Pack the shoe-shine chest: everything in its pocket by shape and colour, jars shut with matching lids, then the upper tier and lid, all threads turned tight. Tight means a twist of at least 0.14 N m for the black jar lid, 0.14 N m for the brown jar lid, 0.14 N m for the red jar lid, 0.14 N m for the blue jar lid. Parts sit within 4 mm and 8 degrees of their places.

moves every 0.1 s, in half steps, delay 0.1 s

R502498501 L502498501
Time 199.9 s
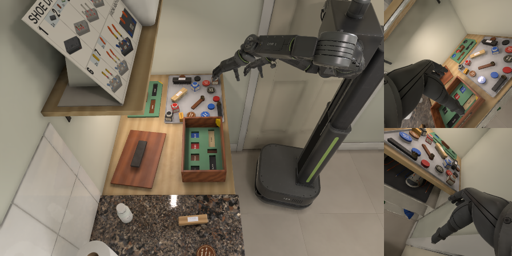C551 R583750556500600500403500523081t513490603i518589604m503590605r489590602l476588586e677728543 L531682472500600500597500476081t513510603i518411604m503410605r489410602l476412586e596608411

R502486501e494502510 L509496494500506500500
R502468501e489504513 L519492478500514500500
R502460501e483500492 L536484454500528500500
R502468499e483498475 L550476431500542500500
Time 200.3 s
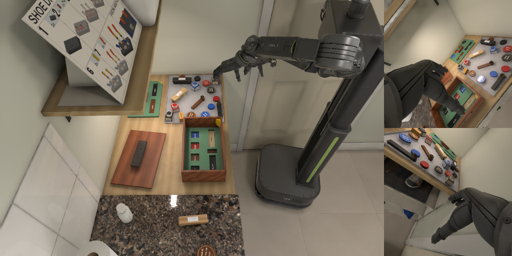C551 R583747556500600500403500523081t513490603i518589604m503590605r489590602l476588586e676728544 L533681470500600500596500472081t513510603i518411604m503410605r489410602l476412586e598609409

R504480499e489496474 L549478436500542500500
R504492499 L533488458
hold
hold
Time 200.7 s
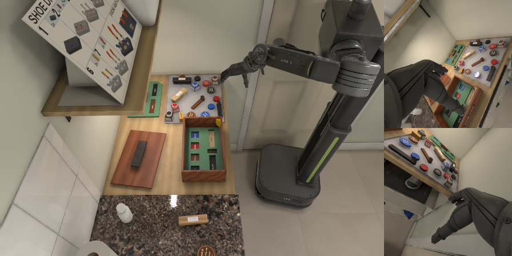C551 R584744555500600500403500523081t513490603i518589604m503590605r489590602l476588586e675727541 L539678459500600500589500453081t513510603i518411604m503410605r489410602l476412586e608618395

L502498508
hold
hold
hold
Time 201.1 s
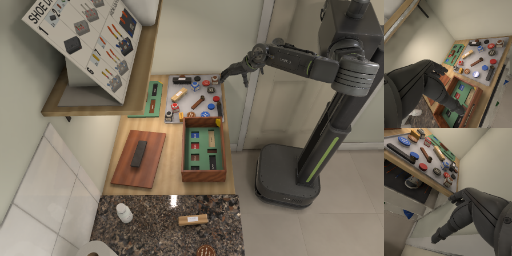C551 R583744556501600500403501523081t513490603i518589604m503590605r489590602l476588586e674727541 L539678460500600500588500453081t513510603i518411604m503410605r489410602l476412586e608618394

R504498499 L506498498
R504498499 L506496500
R504498501
hold
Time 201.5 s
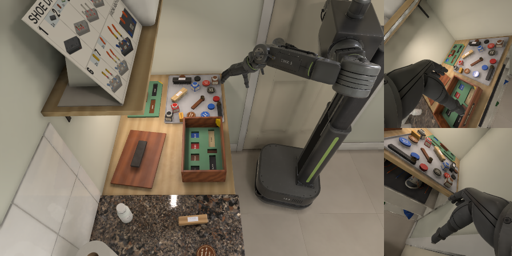C551 R583744555501600500403500523081t513490603i518589604m503590605r489590602l476588586e675727541 L540678460500600500588500453081t513510603i518411604m503410605r489410602l476412586e609618394

L504498501
hold
hold
hold
hold
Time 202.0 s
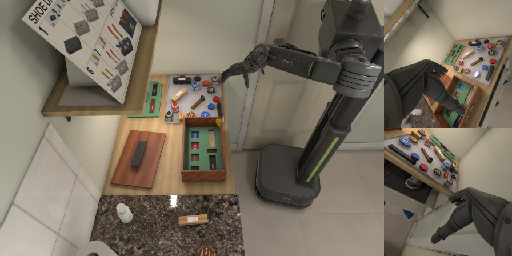C551 R584744555501600500403501523081t513490603i518589604m503590605r489590602l476588586e675727540 L540678460500600500588500453081t513510603i518411604m503410605r489410602l476412586e609618394

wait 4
R503500503
hold
R501500504
hold
hold
hold
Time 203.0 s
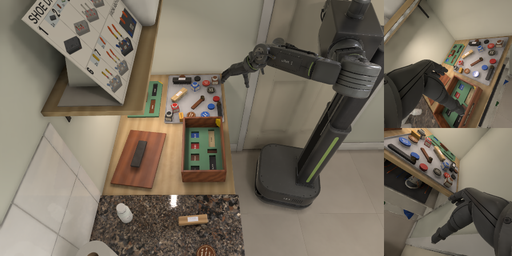C551 R584744556501600500403501523081t513490603i518589604m503590605r489590602l476588586e675727541 L540678460500600500588500453081t513510603i518411604m503410605r489410602l476412586e609618394

hold
Rr500499500
Ri501500500m501500500r500483501l501493503
Ri502500500r501456489l503469505
Rm502500500r502447464l506449489
Rr502463455l505453465
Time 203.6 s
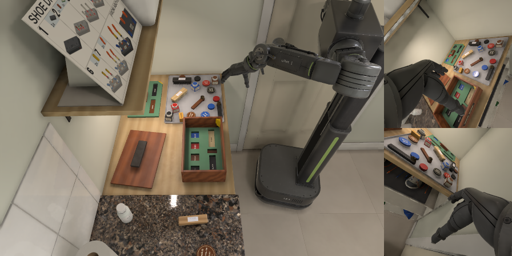C551 R583744556501600500403500523081t513490603i519589604m504590605r490559599l478569591e675727541 L540678460500600500588500453081t513510603i518411604m503410605r489410602l476412586e609618394

Rr501486465l504476460
Rl501496474
Rr500500496l500500493
Rr500500498l500500498
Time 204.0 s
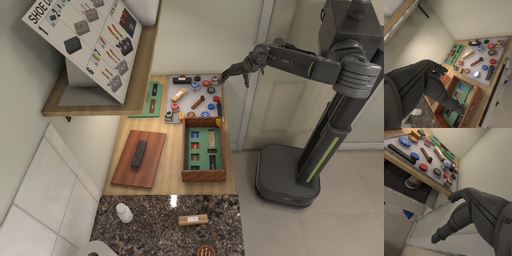C551 R583744556501600500403500523081t513489603i520589604m505590605r491534557l482533552e675727541 L540678460500600500588500453081t513510603i518411604m503410605r489410602l476412586e609618394

B501505502
B503514507
Rl500500499 B506525512
B508534516
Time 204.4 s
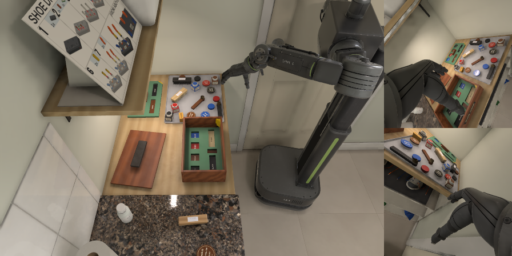C551 R582744553500600499402500522081t513489603i520589604m505590605r491534556l482533551e673727538 L539678456500600499589500454081t513510603i518411604m503410605r489410602l476412586e609618391

B510542520
B511549524
B511554526
R504498501 B512557527
